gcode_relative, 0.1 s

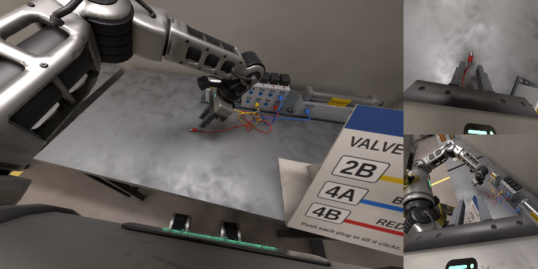R 255 -335 402, 30 83 -47, 94 -34 0, 28. L 429 51 61, -7 51 -86, 99 14 0, 28. Base. Head 8 53. Camera 113 10 406, 59 8 -80, 14 -99 0

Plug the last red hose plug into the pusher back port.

T2 G91 G1 X-1.1 Y6.3 Z-9.6 A0.1 B0.0 C0.6 S27.6
